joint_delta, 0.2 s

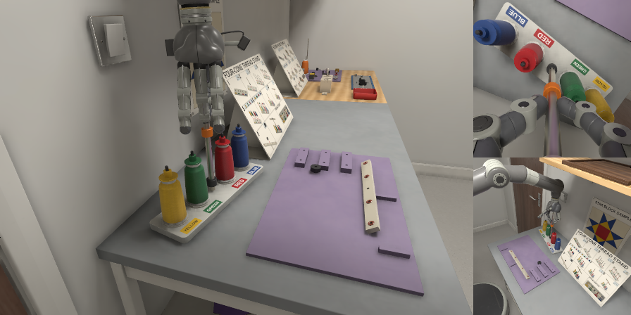R joints 9 63 14 50 -37 82 -135, 797 -44 219, -1 0 -100, -40 92 0, 8, tips 0 -17 175, 30 118 163, 0 15 178, -30 121 160. Torso joints 893. Base. Camera 511 503 404, 33 -83 -44, -94 -35 -4

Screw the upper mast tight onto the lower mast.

R484496460501541496734492t500517492i500493505m500473486r500492506 B500500500
